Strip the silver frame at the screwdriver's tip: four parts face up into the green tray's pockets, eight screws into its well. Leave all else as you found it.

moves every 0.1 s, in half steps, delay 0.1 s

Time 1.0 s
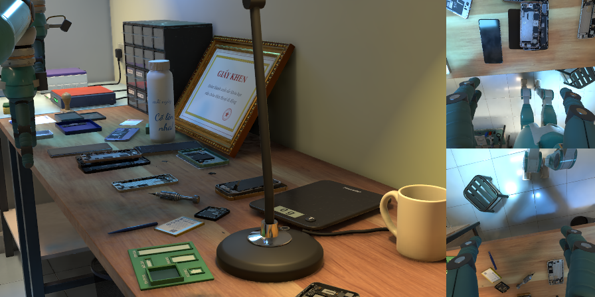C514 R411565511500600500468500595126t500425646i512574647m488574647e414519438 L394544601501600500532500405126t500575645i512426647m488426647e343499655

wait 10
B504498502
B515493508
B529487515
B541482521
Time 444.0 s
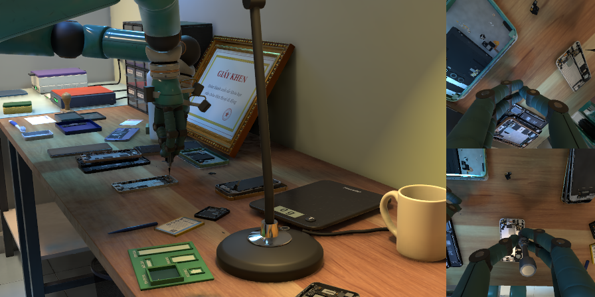C514 R468580559499600499552500415004t500490645i512510646m488512646e466491491 L466587595481595477467472410000t500506645i512496646m488497646e405526628

hold
R500500498
hold
hold
R498500500
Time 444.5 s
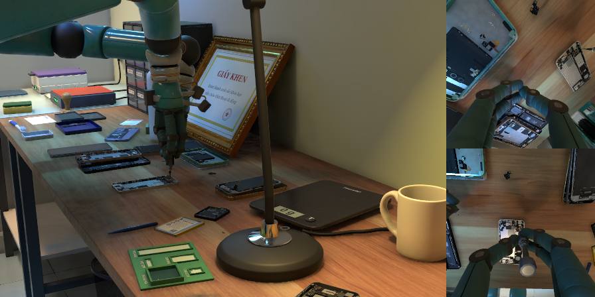C514 R468581558500600500552500415004t500490645i512510646m488512646e466491490 L466587595481595477467472410000t500506645i512496646m488497646e405526629

Re509526490
Re515546483
R502502498e513552482 Le500502500
Re512552484
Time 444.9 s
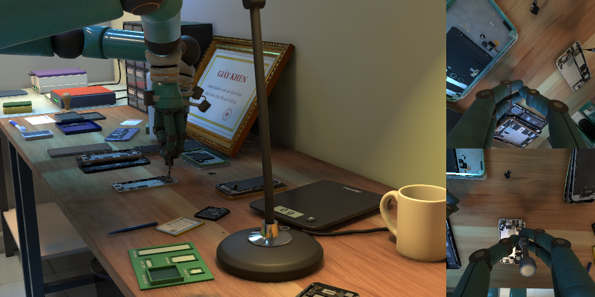C514 R468581558500600500552500415004t500490645i512510646m488512646e468499488 L466587595481595477467472410000t500506645i512496646m488497646e405526629

R500500500e510554484
Re508556487
Re505552493
R498502500e503552493
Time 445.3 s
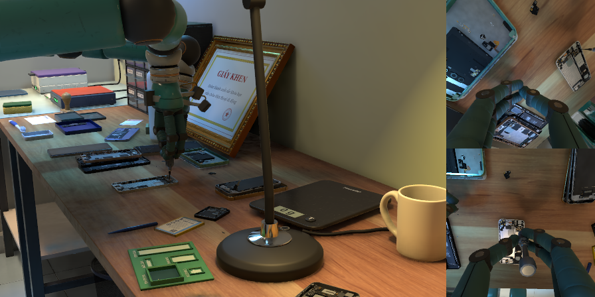C514 R468581559500600500552500415004t500490645i512510646m488512646e470510485 L466587595481595477467472410000t500506645i512496646m488497646e405526629

Re501534496
hold
hold
L500500500
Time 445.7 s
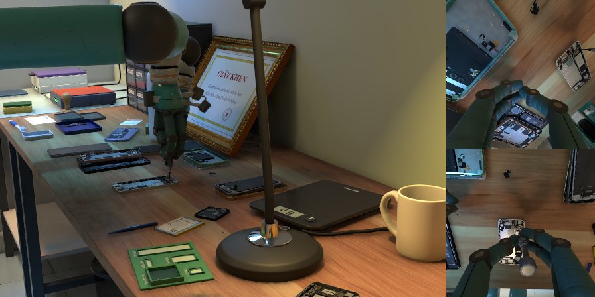C514 R468581559500600500552500415004t500490645i512510646m488512646e470514484 L466587595481595477467472410000t500506645i512496646m488497646e405526628

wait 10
R502496498
R504494497
R504494499
hold
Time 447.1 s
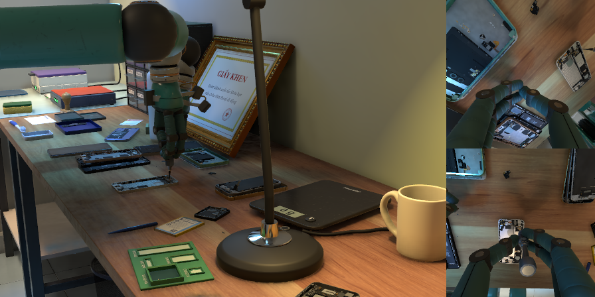C514 R469580558500600500552500415004t500490645i512510646m488512646e470514484 L466587595481595477466472410000t500506645i512496646m488497646e405526628

hold
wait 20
R500506500
R498512500
R498514500
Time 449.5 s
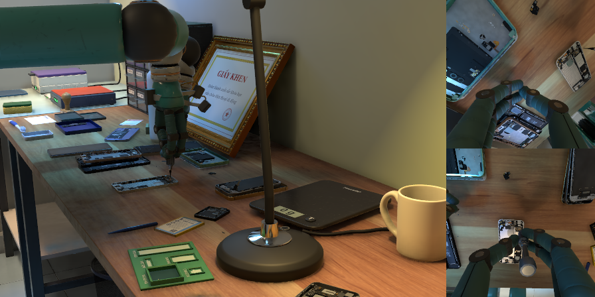C514 R469581558500600500552500415004t500490645i512510646m488512646e470515484 L466587595481595477467472410000t500506645i512496646m488497646e405526628

R500510500
R500506500
R500504500
R500504500
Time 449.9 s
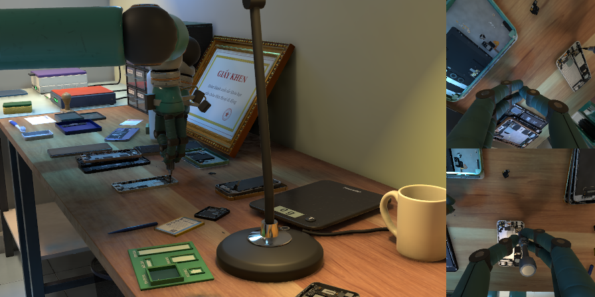C514 R469583558500600500552500415004t500490645i512510646m488512646e470516484 L466587595481595477467472410000t500506645i512496646m488497646e405526628

R500504500
Rt500515493i500491496m500484493
Rt500517492i500489495m500482492
Rt500520490i500487494m500480491
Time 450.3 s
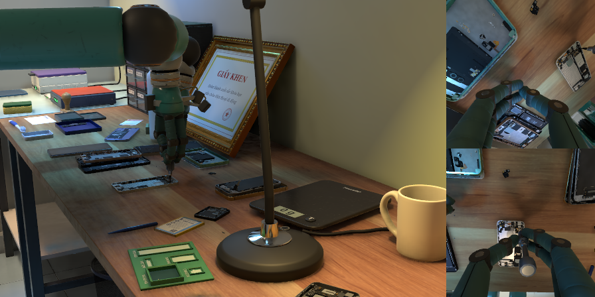C514 R469583559500600500552500415004t500490645i512510646m488512646e470516484 L466587595481595477467472410000t500506645i512496646m488497646e405526628

Rt500521489m500480490
Ri500487494
hold
hold
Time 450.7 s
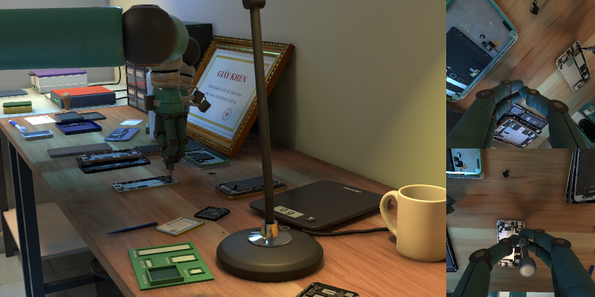C514 R469583559500600500552500415003t500490645i512509646m488512645e470516484 L466587595481595477466472410000t500506645i512496646m488497646e405526628

hold
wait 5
R500500500
R500498500
Rt500518491i500489495m500482492
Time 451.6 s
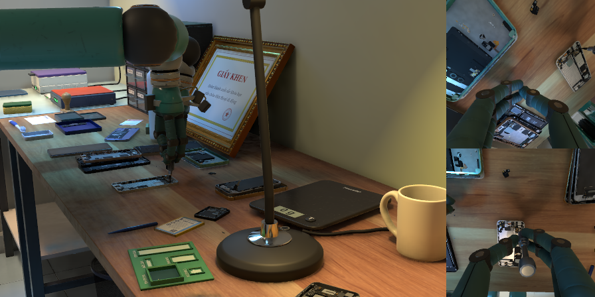C514 R469583559500600500552500415003t500490645i512509646m488512645e470516484 L466587595481595477467472410000t500506645i512496646m488497646e405526628

Rt500514494i500492497m500485494
R502500500
R502502500
R500504500t500515493
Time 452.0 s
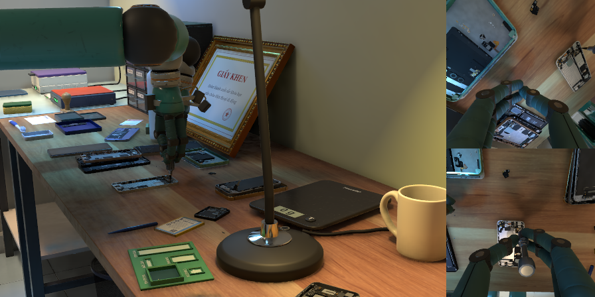C514 R469583559500600500552500415004t500490645i512510646m488512646e470516484 L466587595481595477466472410000t500506645i512496646m488497646e405526628

R500506500
Rt500516492i500491496m500484493
Rt500518491i500489495m500482492
Rt500520490i500488495m500481491
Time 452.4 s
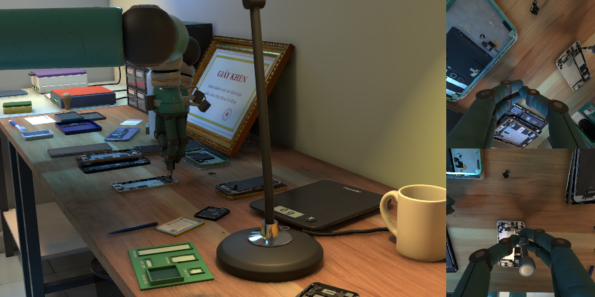C514 R469583559500600500552500415004t500490645i512510646m488512645e470516484 L466587595481595477467472410000t500506645i512496646m488497646e405526628

Rt500521489i500487494m500480490
hold
hold
hold
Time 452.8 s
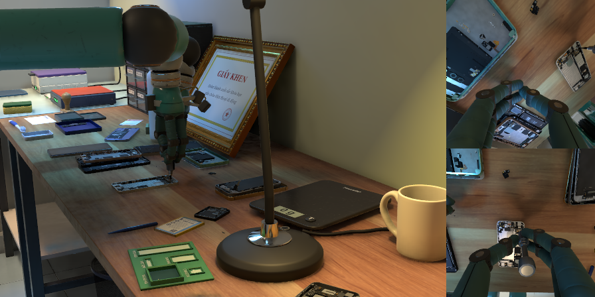C514 R469583559500600500552500415003t500490645i512509646m488512645e470516484 L466587595481595477466472410000t500506645i512496646m488497646e405526628

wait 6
R498504500498472500500
R498504500498440500500
R498504500500416500500
R498504498500402500500
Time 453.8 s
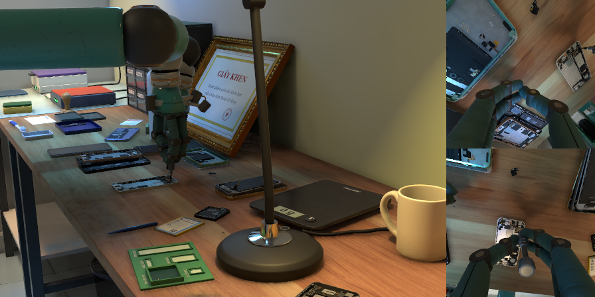C514 R469583559500600500574500433003t500490645i512509646m488512645e470516485 L466587595481595477466472410000t500506645i512496646m488497646e405526628

R496504499500396500500e500496500
R496504499500394500500
R497504496498394500500
R497504496498396500500
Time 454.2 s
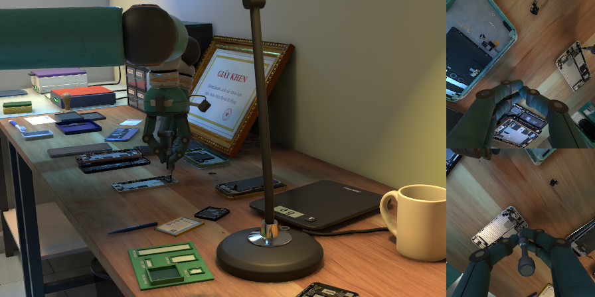C514 R468583558501600500600499502003t500490645i512509646m488512645e470516484 L466587595481595477466472410000t500506645i512496646m488497646e405526628

R497504496500396502500e500498500
R499504496500402502500
R500504498500436500500
hold
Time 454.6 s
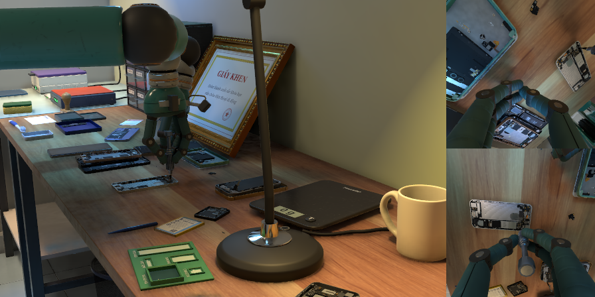C514 R468583558500600500575500566003t500490645i512509646m488512645e470515484 L466587595481595477466472410000t500506645i512496646m488497646e405526628

hold
hold
hold
hold
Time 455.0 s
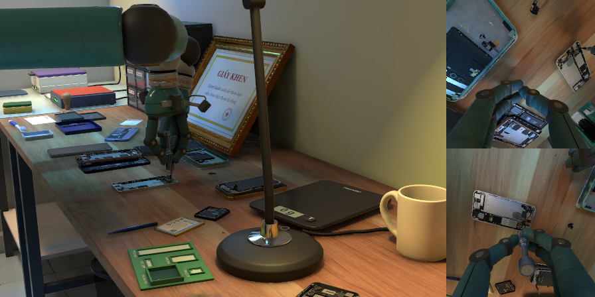C514 R468583558500600500572500569003t500490645i512509646m488512645e470515484 L466587595481595477467472410000t500506645i512496646m488497646e405526628

hold
hold
hold
hold
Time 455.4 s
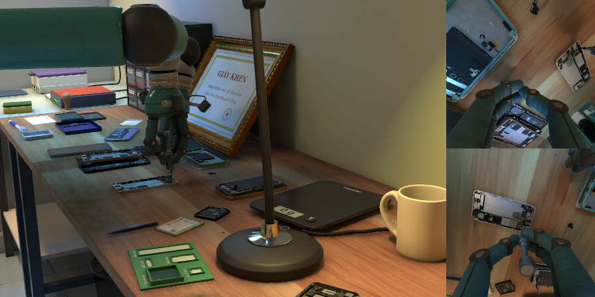C514 R468583558500600500572500569003t500490645i512509646m488512645e470515484 L466587595481595477466472410000t500506645i512496646m488497646e405526628

hold
hold
R500500500
R500496498
